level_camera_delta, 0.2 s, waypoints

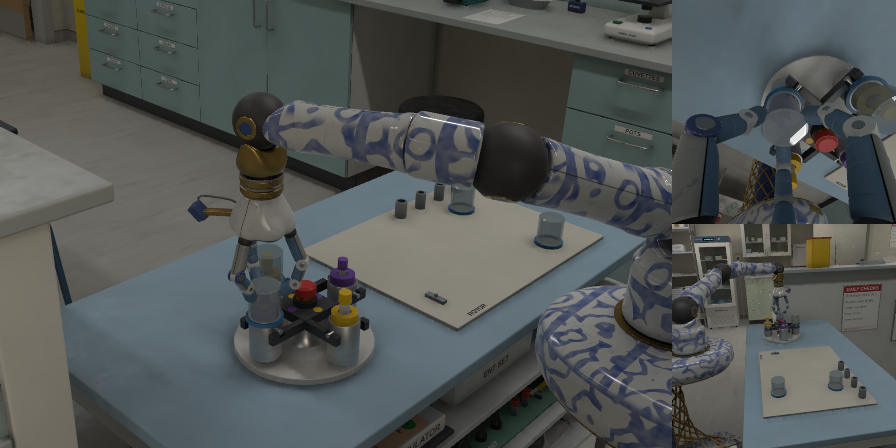R -85 625 1075, 1 100 1, 56 -2 82, 41, tips 0 -27 145, 24 15 145, -26 14 145. Base. Camera 764, 1 44 90, 100 -3 0

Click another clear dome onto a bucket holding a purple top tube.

R501499499500500500485t500533482i461476470m541478471 B500500500
